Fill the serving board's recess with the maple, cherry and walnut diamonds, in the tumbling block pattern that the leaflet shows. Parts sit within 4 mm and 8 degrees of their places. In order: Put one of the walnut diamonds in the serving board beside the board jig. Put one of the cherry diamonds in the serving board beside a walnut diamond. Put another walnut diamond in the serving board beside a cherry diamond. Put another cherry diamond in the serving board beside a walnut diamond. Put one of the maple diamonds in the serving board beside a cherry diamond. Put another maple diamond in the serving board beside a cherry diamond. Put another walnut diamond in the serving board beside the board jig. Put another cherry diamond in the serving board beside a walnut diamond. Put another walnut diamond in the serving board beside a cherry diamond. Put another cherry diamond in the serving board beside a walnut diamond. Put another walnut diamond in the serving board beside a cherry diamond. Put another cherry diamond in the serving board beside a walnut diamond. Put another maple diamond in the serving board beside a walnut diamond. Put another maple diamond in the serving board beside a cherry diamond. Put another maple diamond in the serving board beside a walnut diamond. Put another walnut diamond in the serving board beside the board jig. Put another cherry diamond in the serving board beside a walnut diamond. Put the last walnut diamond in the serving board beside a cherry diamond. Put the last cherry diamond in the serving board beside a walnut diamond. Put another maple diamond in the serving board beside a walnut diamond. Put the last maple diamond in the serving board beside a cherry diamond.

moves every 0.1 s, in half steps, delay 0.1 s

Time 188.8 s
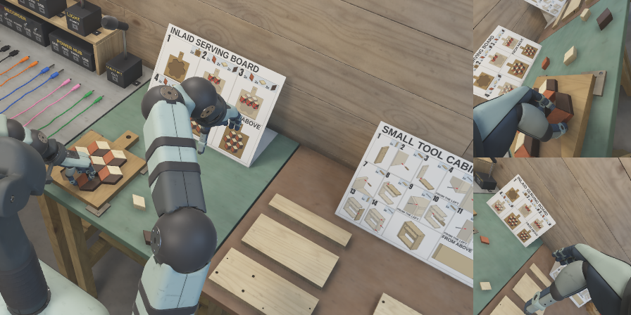C547 R508685434500600500553500585080t513490603i518589604m503590605r489590602e497650346 L420781475500600499412500453018t512481604i513439605m505462553r491465547e355686433

Lt500501500
Lt500504500i500496500
hold
Lt500504500i500498500m500500501r500500501
Lm500501505r500501504
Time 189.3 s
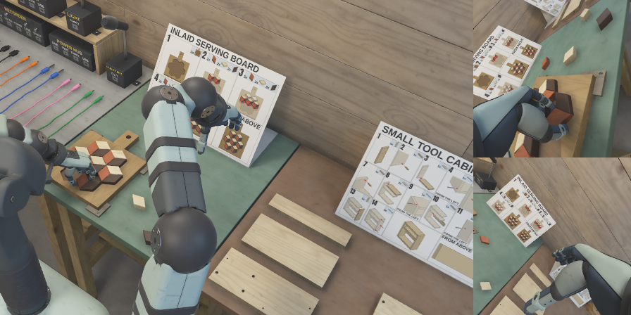C547 R508685434500600500553500585080t513490603i518589604m503590605r489590602e497650346 L420781475500600499412500453023t512484604i513436605m505462553r491465547e355686433

Lm500502506r500501506
Lm500501506r500502505
Li500499500m500500505r500501505
hold
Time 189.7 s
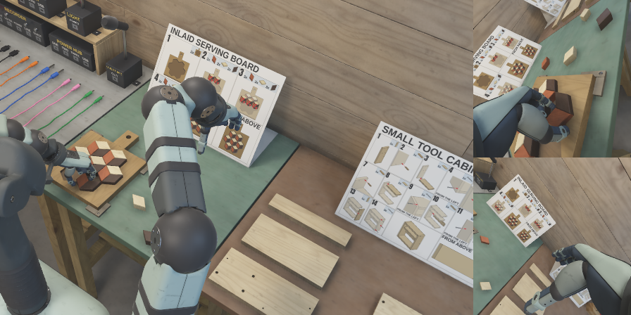C547 R508685434500600500553500585080t513490603i518589604m503590605r489590602e497650346 L420781475500600499412500453023t512486604i513436605m505464559r491466553e355686433

Lm500500503
L500492497
L500476497m500500501
L509462489500502500500
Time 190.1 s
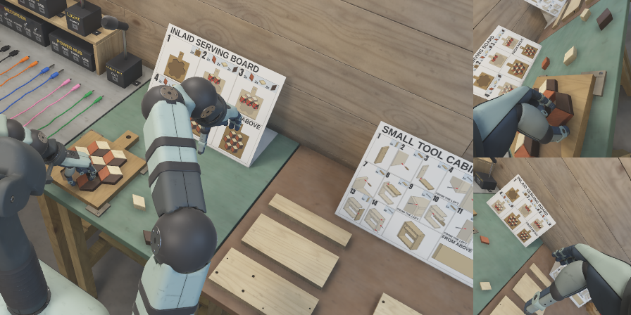C547 R508685434500600500553500585080t513490603i518589604m503590605r489590602e497650346 L420780475500600499412500453024t512486604i513435605m505464562r491467555e354685432

L533458473500504500500e508478491
L556464455500506500500
L573480444500508500500
L582496436500508500500
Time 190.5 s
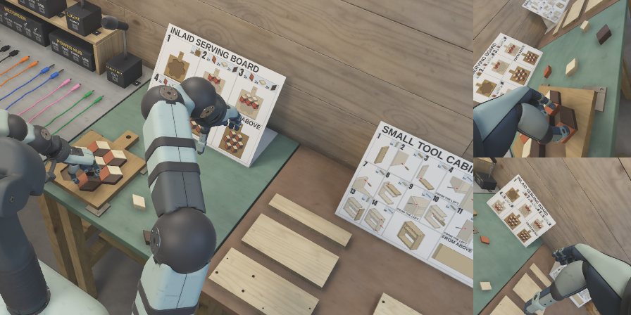C547 R508685434500600500553500585080t513490603i518589604m503590605r489590602e497651346 L428772469500600499410500455024t512486604i513435605m505464562r491467555e359680432

L587502434500508500500
L585500433500508500500
L585500433500508500500
L585500433500508500500
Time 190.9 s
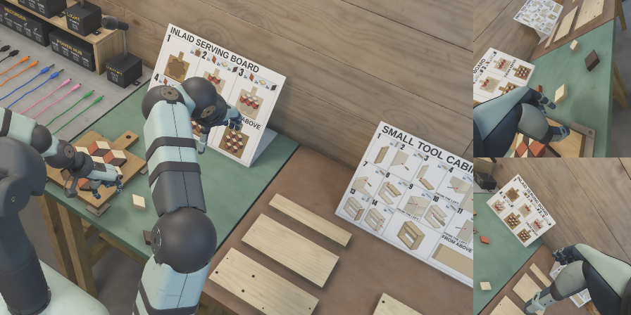C547 R508685434500600500553500585080t513490603i518589604m503590605r489590602e497651346 L446772456500600499408499461024t512486604i513435605m505464562r491467555e375675436

L585500433500508500500
L584500434501508498500
L580500436501508498500
L570500444500506500500e579498496
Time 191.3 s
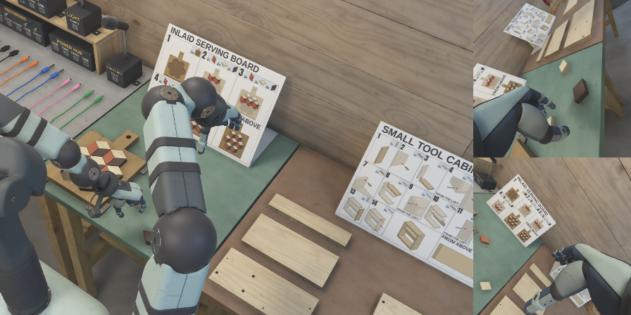C547 R508685434500600500553500585080t513490603i518589604m503590605r489590602e497651346 L463773442500600500406500466024t512486604i513435605m505464562r491467555e395671435

L554500457500504500500e558500496
L534500471498504499500e539500497
L514500486e518500497
Le504502501
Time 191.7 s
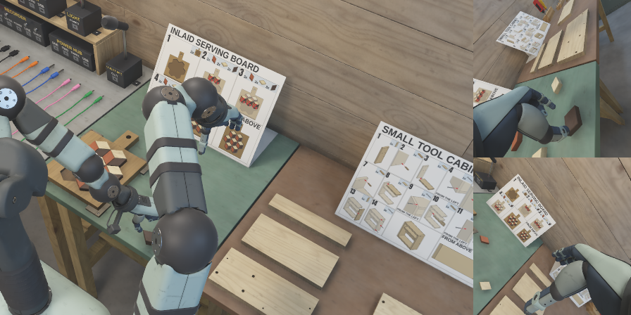C547 R508685434500600500553500585080t513490603i518589604m503590605r489590602e497650346 L473773434500600500405499469024t512486604i513435605m505464562r491467555e404671434

hold
hold
L498498499
hold
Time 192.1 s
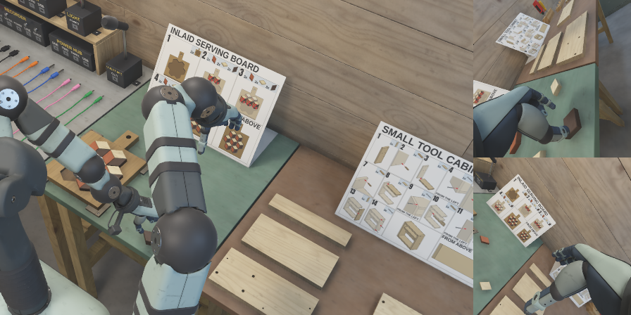C547 R508685434500600500553500585080t513490603i518589604m503590605r489590602e497650346 L473773434500600499405500469024t512486604i513435605m505464562r491467555e404671434

L498506499
L497518497
L497532497503498500500
L498540499
L498538499
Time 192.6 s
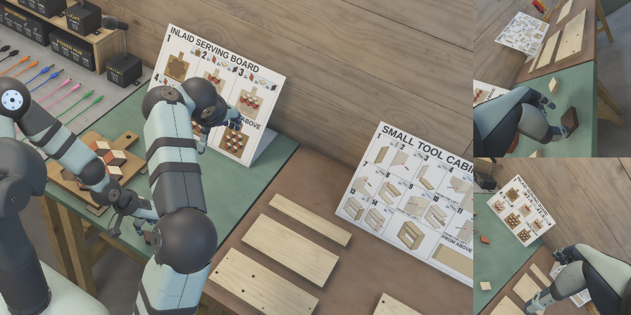C547 R508685434500600500553500585080t513490603i518589604m503590605r489590602e497650346 L473778434500600500405500468024t512486604i513435605m505464562r491467555e407675437

L498530499
L500518497
hold
L500498497
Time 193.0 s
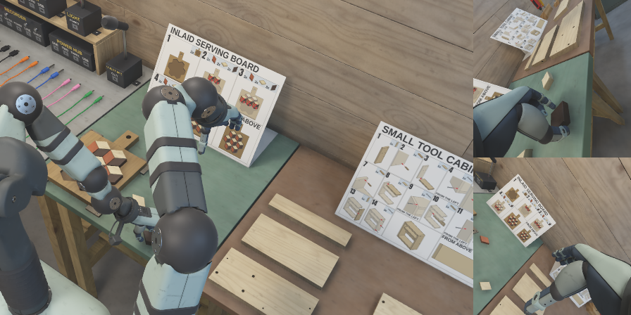C547 R508685434500600500553500585080t513490603i518589604m503590605r489590602e497650346 L473783435500600501405500468024t512486604i513435605m505464562r491467555e409678438

hold
Lt500499500i500501500
Lt500495500i500504500
Li500505500
Lt500495500i500505500
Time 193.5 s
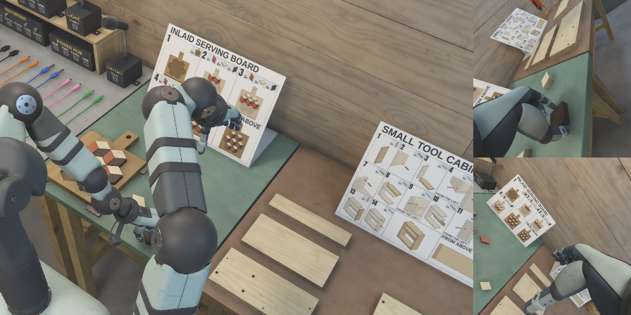C547 R508685434500600500553500585080t513490603i518589604m503590605r489590602e497650346 L473783435500600501405500468021t512484604i513437605m505464562r491467555e409678438

Lt500496500i500505500
hold
Lt501492498i501508498m500500498r500499498
Lt502487496i502513496m500500497r500500497
Lt502486496i502513496
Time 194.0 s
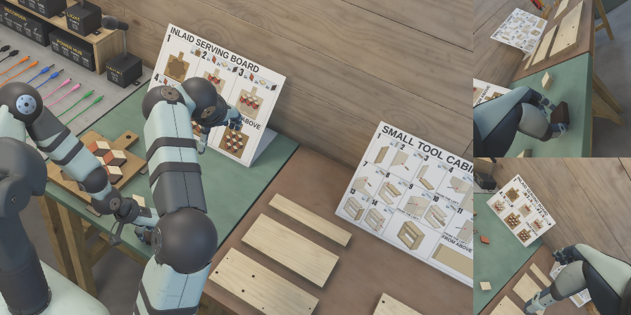C547 R508685434500600500553500585080t513490603i518589604m503590605r489590602e497650346 L473783435500600501405500468015t512480604i513441605m505464561r491466554e409678438

L500484497t501486497i501514497m500500497r500500498
L498466499m500500497r500500498
L489452507500490500500r500500498
L477446515500478500500m500500497r500500498
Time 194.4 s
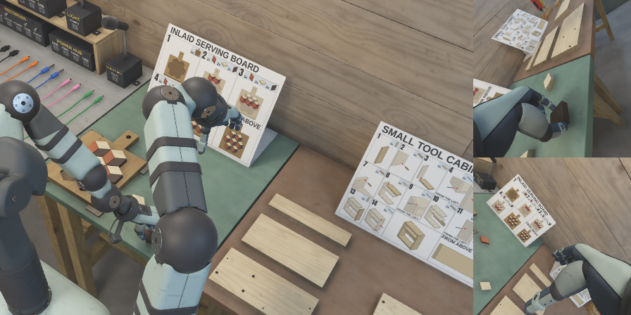C547 R508685434500600500553500585080t513490603i518589604m503590605r489590602e497650346 L473779435500600501405500468015t513480604i512442605m505464558r491466551e406674436

L458458528500470500500
L444480539500466500500t500487497i502512497m500500497r500499498
L436494548500464500500t500488497r500499498e453498503
L435498550500464500500t500489497i502511497m500499498
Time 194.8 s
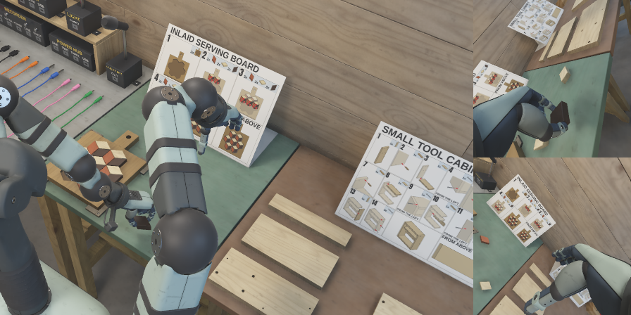C547 R508685433500600500553500585080t513490603i518589604m503590605r489590602e497650346 L463772442500600500415500447015t513480604i512442605m505464555r491466549e397669433

L433500548500464500500r500499498
L433498548500464500500
L435498547502464501500t501486497i502513497m500499499r500499499
L435498547502464501500
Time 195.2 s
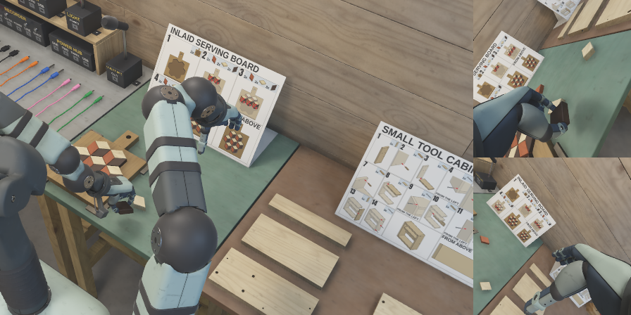C547 R508685434500600500553500585080t513490603i518589604m503590605r489590602e497650346 L449772453500600500432500427015t512480604i513442605m505463553r491465547e388668433

L435498547500462500500
L436498548500462500500i502514496
L436498548502464501500
L436498548502464501500
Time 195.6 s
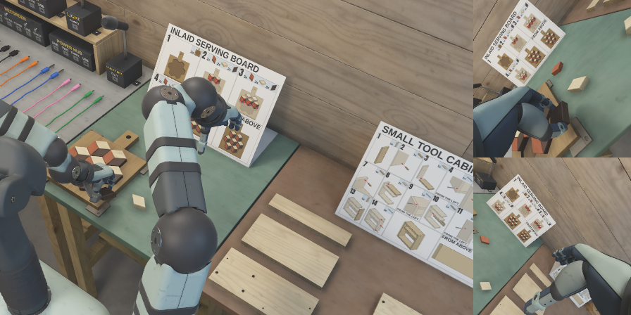C547 R508685434500600500553500585080t513490603i518589604m503590605r489590602e497650346 L436772463500600500454500411015t512480604i513442605m505462552r491464547e382668432

L435498547500464500500
L435498547500464500500e476508501
L436500545502466501500e482510503
L440500544502466501500e489508504
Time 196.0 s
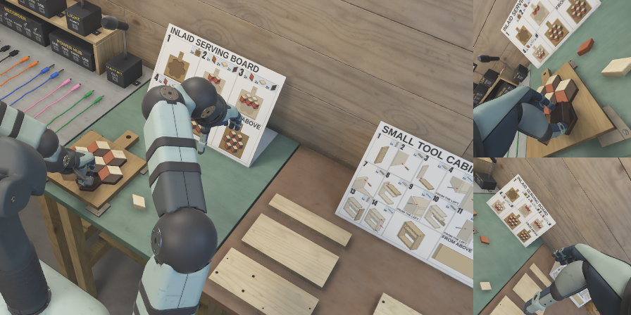C547 R508685434500600500553500585080t513490603i518589604m503590605r489590602e497650346 L422772474500600500479500402015t512480604i513442605m505462552r491464547e377670432

L455504532500472500500
L473510519500480500500
L488510508
L496504502502496501500
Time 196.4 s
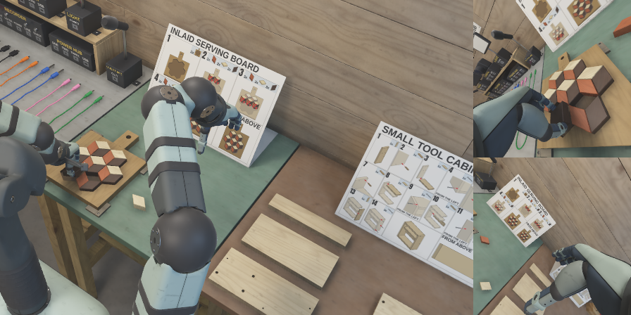C547 R508685434500600500553500585080t513490603i518589604m503590605r489590602e497650346 L414774480500600500496500400015t512480604i513442605m505462552r491464547e376671433

hold
hold
L501498496
L501500496t502486496
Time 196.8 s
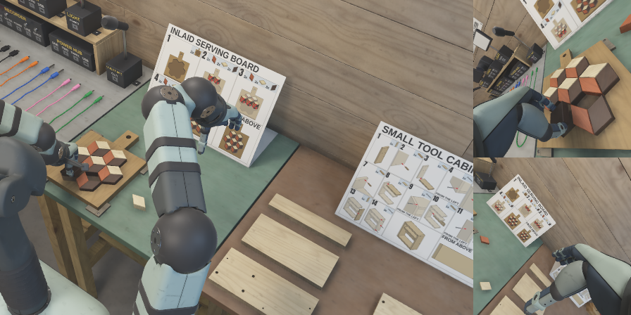C547 R508685434500600500553500585080t513490603i518589604m503590605r489590602e497650346 L413774481500600500497500400015t512480604i513442605m505462552r491464547e377671433

L501502493500496503500
L502504494
L501504496
L500502497
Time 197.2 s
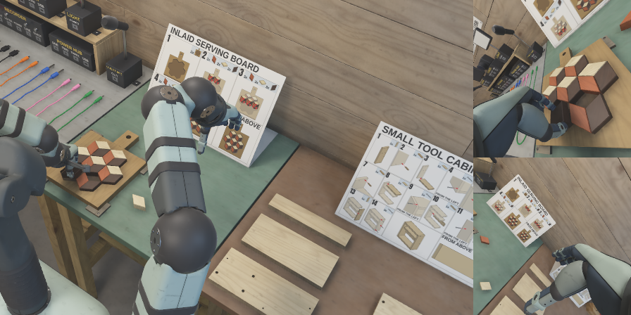C547 R508685434500600500553500585080t513490603i518589604m503590605r489590602e497650346 L414775480499600500499500400015t513480604i513442605m505462552r491464547e379671434

L500504497
L501506498
L503508503
L504508501
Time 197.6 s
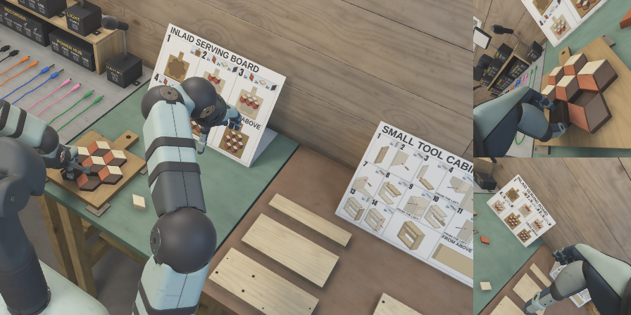C547 R508685434500600500553500585080t513490603i518589604m503590605r489590602e497650346 L413777480499600500499500400015t513480604i513442605m505462552r491464547e380672435

L501510498
L501508496
L500508494
L501506496
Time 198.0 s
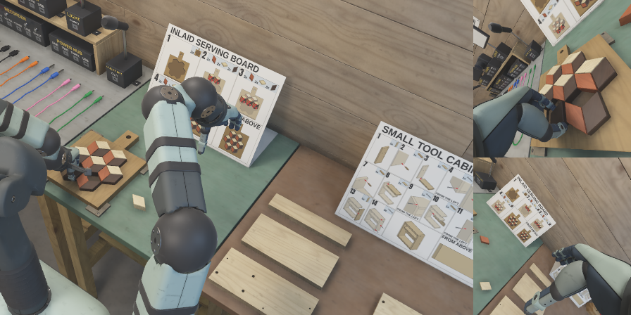C547 R508685434500600500553500585080t513490603i518589604m503590605r489590602e497650346 L414779480499600500499500400015t513480604i513442605m505462552r491464547e381674436

L500506497
L500504497
L500502497
hold
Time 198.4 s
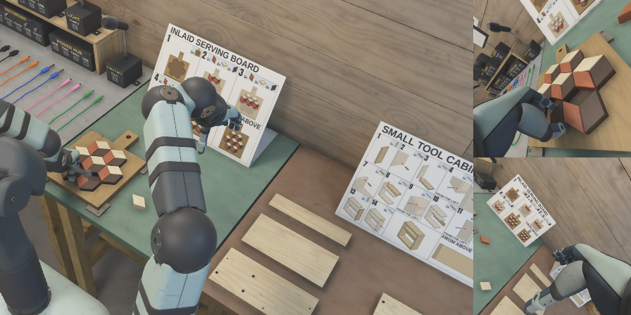C547 R508685434500600500553500585080t513490603i518589604m503590605r489590602e497650346 L414780480499600500499500400015t513480604i513442605m505462552r491464547e381674437

hold
hold
Lt501493499i500507499
Lt500501500i500501500
Li500499500
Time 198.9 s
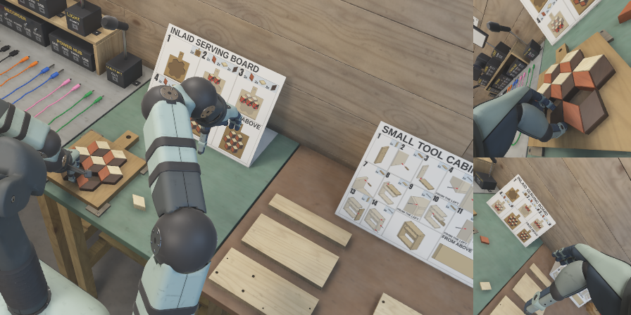C547 R508685434500600500553500585080t513490603i518589604m503590605r489590602e497650346 L414781480499600500499500400016t512480604i513441605m505462552r491464547e381674437

hold
Lt500501500i500499500
Li500499500
Lt500504500i500496500
hold
Lm500501502r500501502
Lm500501505r500501504
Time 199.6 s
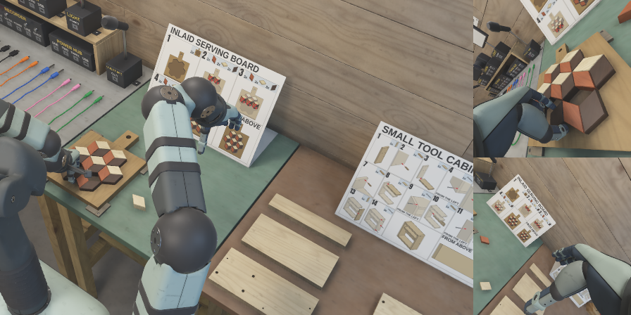C547 R508685434500600500553500585080t513490603i518589604m503590605r489590602e497650346 L414781480499600500499500400023t512484604i513436605m505462552r491464547e381674437

Lm500502506r500502505
Lm500501506r500501505
Lm500500505r500501504
Lr500500503
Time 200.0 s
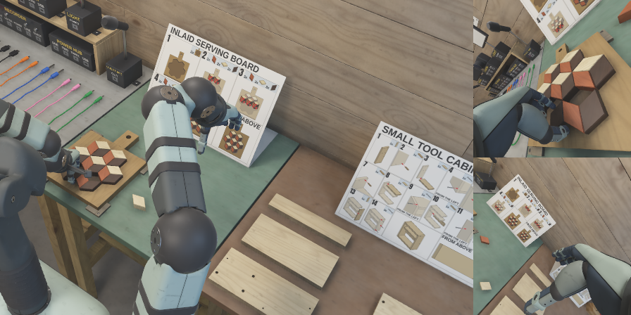C547 R508685434500600500553500585080t513490603i518589604m503590605r489590602e497650346 L414781480499600500499500400023t512485604i513436605m505464559r491466552e381674437

Lm500500502r500500502
L500490497
L500472497m500500501
L516460500
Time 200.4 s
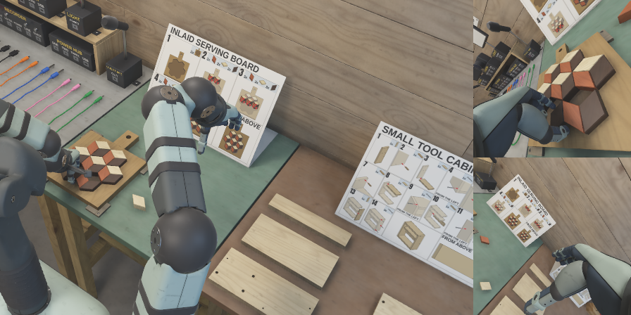C547 R508685434500600500553500585080t513490603i518589604m503590605r489590602e497650346 L413779480499600500499500400023t512485604i513436605m505464562r491466555e380673435

L544458503
L572468511500498500500
L592484515
L602498518500498500500
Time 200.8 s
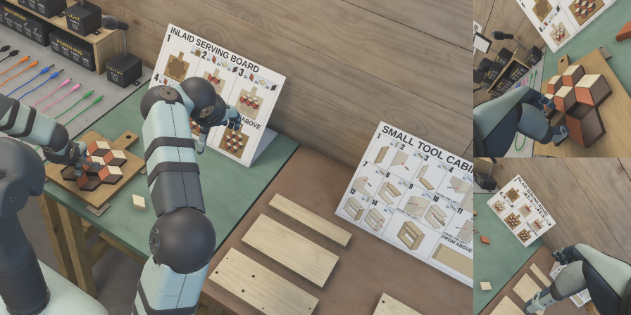C547 R508685433500600500553500585080t513490603i518589604m503590605r489590602e497650346 L424772482499600500500500400023t512485604i513436605m505463562r491466555e392670434

L604502516500498500500
L602500515500498500500
L602498515501498498500
L602500515501498498500
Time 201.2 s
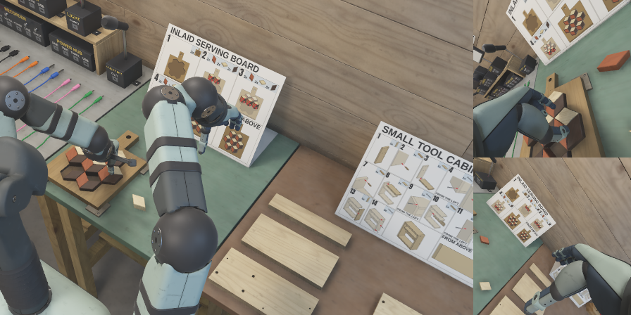C547 R508685434500600500553500585080t513490603i518589604m503590605r489590602e497650346 L446772486499600500502500400023t512485604i513436605m505463562r491466555e411674435

L602500515
L601500517500498500500
L596500516
L581500513500498497500
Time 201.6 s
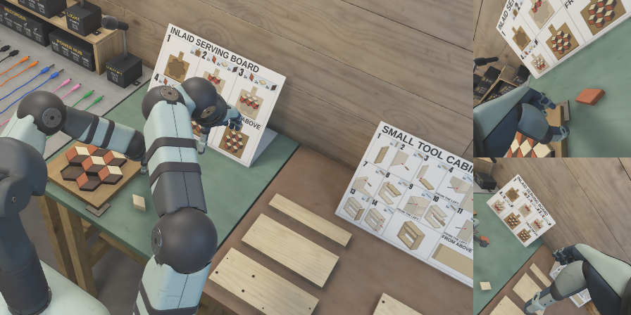C547 R508685434500600500553500585080t513490603i518589604m503590605r489590602e497650346 L467773490499600500504500400023t512485604i513436605m505463562r491466555e428682433

L559498508
L533498504
L513498500
hold
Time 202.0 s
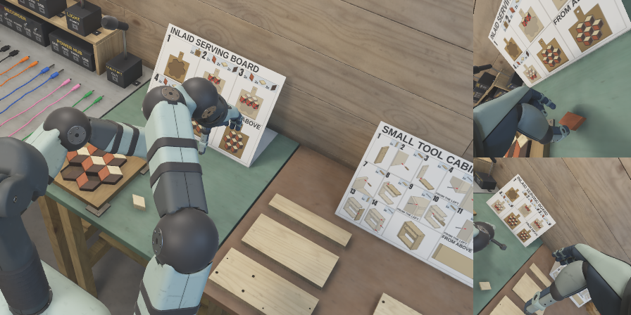C547 R508685434500600500553500585080t513490603i518589604m503590605r489590602e497650346 L479773491500600499504499400023t512485604i513436605m505463562r491466555e434687431

hold
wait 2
L497498500
L496498502
hold
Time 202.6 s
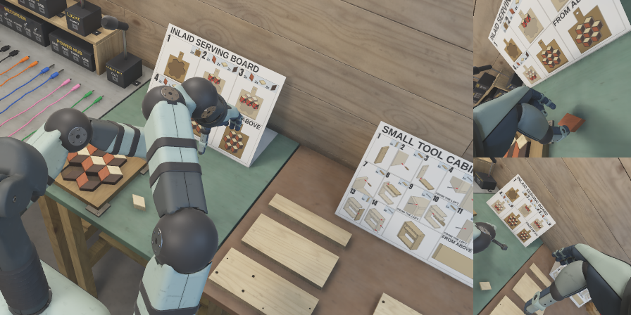C547 R508685434500600500553500585080t513490603i518589604m503590605r489590602e497650346 L478773492500600500504500400023t512485604i513436605m505463562r491466555e434687431

hold
hold
L498510496
L497522497500498500500
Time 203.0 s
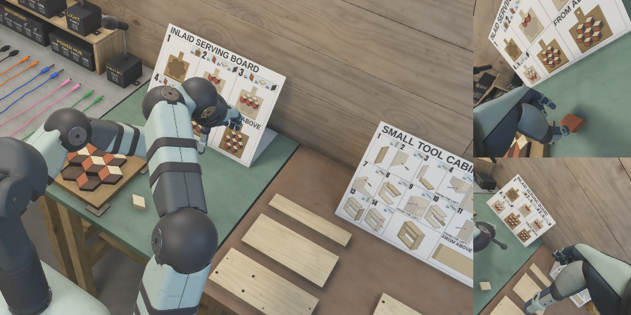C547 R508685434500600500553500585080t513490603i518589604m503590605r489590602e497650346 L478773492500600500505500400023t512485604i513436605m505463562r491466555e434687431

L497534497
L498538499503496500500
L498538496
L498528496500500500500
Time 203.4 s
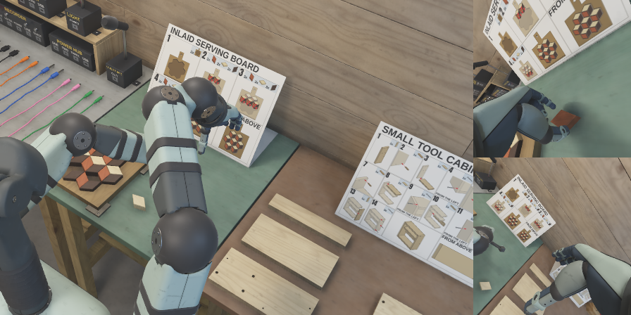C547 R508685434500600500553500585080t513490603i518589604m503590605r489590602e497650346 L478781492500600500507500400023t512485604i513436605m505463562r491466555e436692433

L498514499
hold
hold
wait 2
L500498497
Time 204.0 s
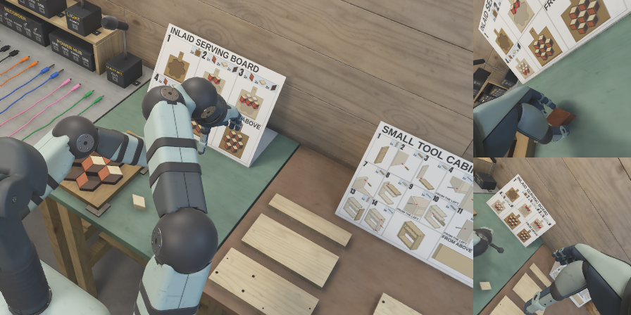C547 R508685434500600500553500585080t513490603i518589604m503590605r489590602e497650346 L478783492500600500506500400023t512485604i513436605m505463562r491466555e436693433

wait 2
L500498497t500497500i499503500
L500496497t500495500i499505500
Li500505500
Lt500496500i500506500
Lt500501500i500502500
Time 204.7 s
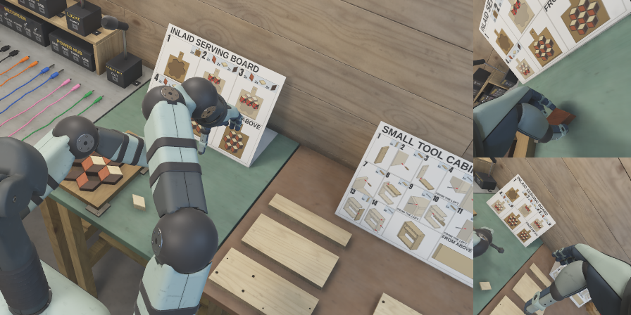C547 R508685434500600500553500585080t513490603i518589604m503590605r489590602e497650346 L478783492500600500506500400018t512481604i513440606m505463562r491466555e436693433

Lt501495499i501506499m500500499
Lt501489498i501511497m500500497r500500498
Lt501485497i502514496
L498488499m500500497r500500497
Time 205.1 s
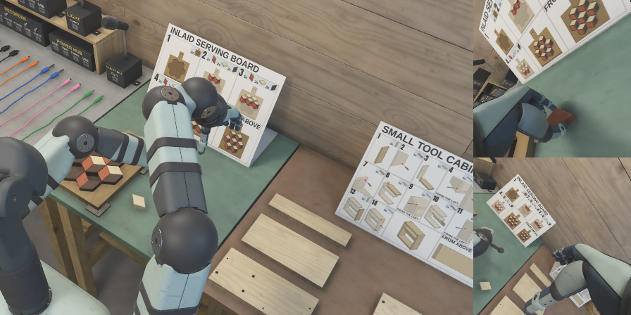C547 R508685434500600500553500585080t513490603i518589604m503590605r489590602e497650346 L478783492500600500506500400015t513480604i513442605m505463560r491466554e436693433

L498470499t501485496i502514496m500500497
L487454497500506500500r500500498
L468446494500520500500m500500497r500500498
L444454492500530500500r500500498
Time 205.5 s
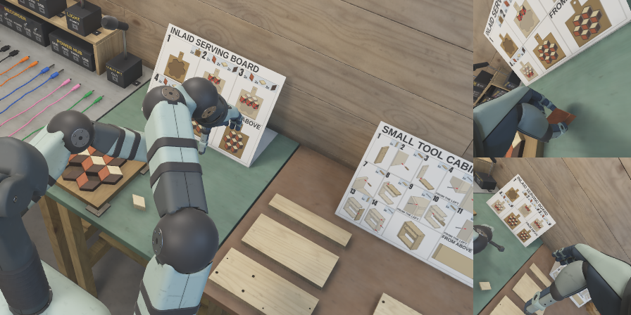C547 R508685434500600500553500585080t513490603i518589604m503590605r489590602e497650346 L475775491500600500500500400015t513480604i513442605m505463557r491466551e431686433

L425476489500536500500
L415492489500538500500t501486497m500500498r500499498e398462522
L412498489500538500500
L411498488500536500500
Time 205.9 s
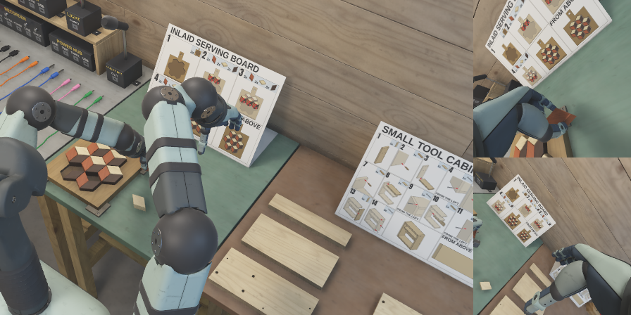C547 R508685434500600500553500585080t513490603i518589604m503590605r489590602e497650346 L459772490500600500473500404015t512480604i513442605m505463554r491465549e410676436

L412498486500536500500m500499498r500499498
L414496488500538500500
L414496488500538500500
L414498488500538500500
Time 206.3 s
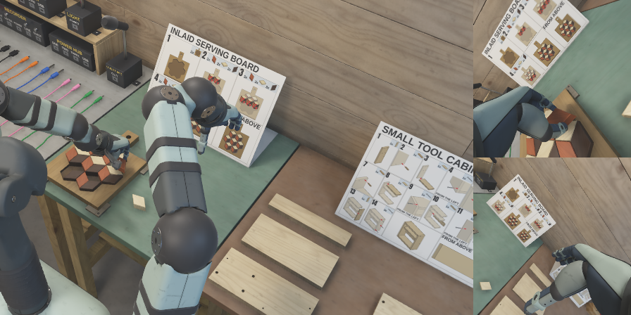C547 R508685434500600500553500585080t513490603i518589604m503590605r489590602e497650346 L440772488500600500448500415015t512480604i513442605m505462553r491464547e387673437

L414498488500538500500
L414498488500538503500
L414498488500538503500
L417498487500538500500
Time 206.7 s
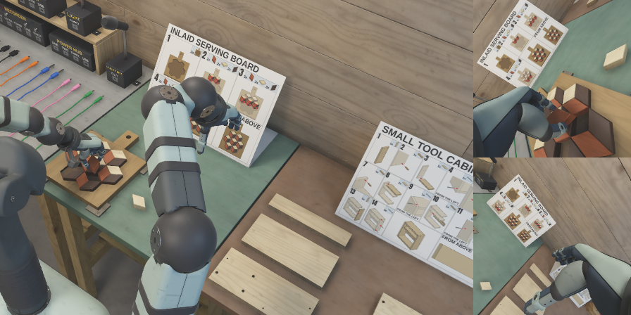C547 R508685434500600500553500585080t513490603i518589604m503590605r489590602e497650346 L422772486500600500426500432015t512480604i513442605m505462553r491464547e367675433

L418498489500536500500
L431504489502532501500
L452510491500524503500e471518494
L475512495499514502500e485516503
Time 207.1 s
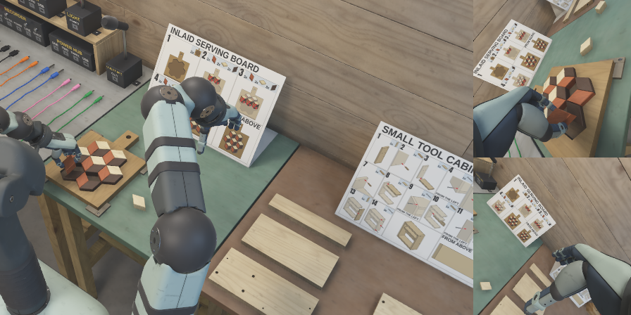C547 R507685434500600500553500585080t513490603i518589604m503590605r489590602e497650346 L408774484500600500413500451015t512480604i513442605m505462553r491464547e356678429

L491506498
hold
hold
hold
hold
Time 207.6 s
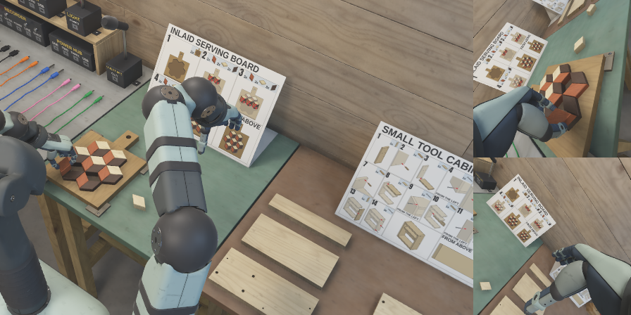C547 R508685434500600500553500585080t513490603i518589604m503590605r489590602e498650346 L407775484500600500412500453015t512480604i513442605m505462553r491464547e356679429

hold
L501500496
L501502496497500500500
L500506497
L501508498
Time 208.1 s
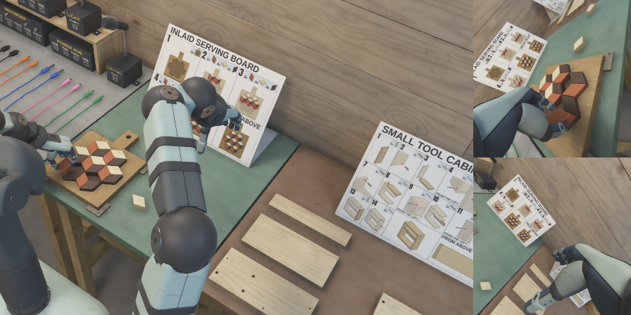C547 R508685434500600500553500585080t513490603i518589604m503590605r489590602e498650346 L407775484500600498412499453015t512480604i513442605m505462553r491464547e356680430

L503510497
L504510498
L503508497
L503510497
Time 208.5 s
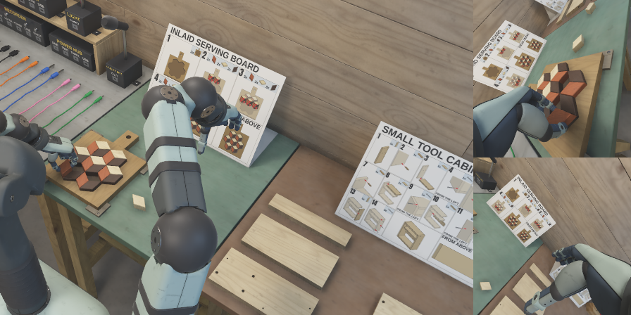C547 R508685434500600500553500585080t513490603i518589604m503590605r489590602e498650346 L407778484500600498412499453015t512480604i513442605m505462553r491464547e356681431

L500510497
L500508497
L498506496
L500506497
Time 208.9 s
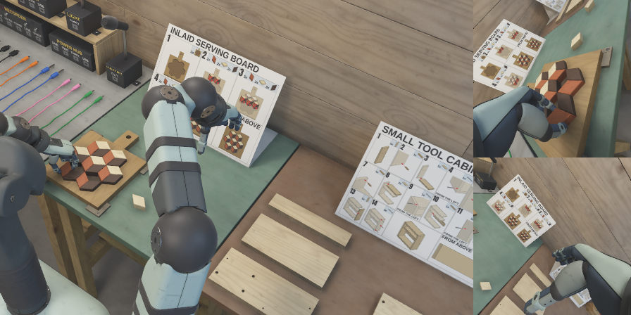C547 R508685434500600500553500585080t513490603i518589604m503590605r489590602e498650346 L407780484500600498412499453015t512480604i513442605m505462553r491464547e357682432

L500504497
hold
hold
Lt501491498i501508498
Lt500498500i500501500
